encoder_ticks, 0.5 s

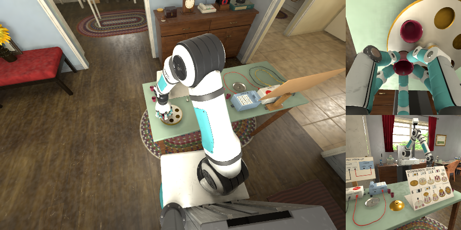R joints -23 34 115 0 31 156, 495 184 66, 0 0 -100, -68 -73 0, 29, tips 0 -22 146, 22 -6 146, 14 18 147, -13 18 146, -21 -7 146. Torso joints 685. Base. Camera 11 180 836, 52 -6 -85, -12 -99 0
1789,2431,3358,2050,2403,3820,29,0,-22,146,22,-6,146,14,18,147,-13,18,146,-21,-7,146,685,0,0,2048

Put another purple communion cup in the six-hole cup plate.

1789,2461,3355,2050,2375,3820,29,0,-23,146,23,-6,146,14,19,147,-13,19,146,-22,-7,146,685,0,0,2048
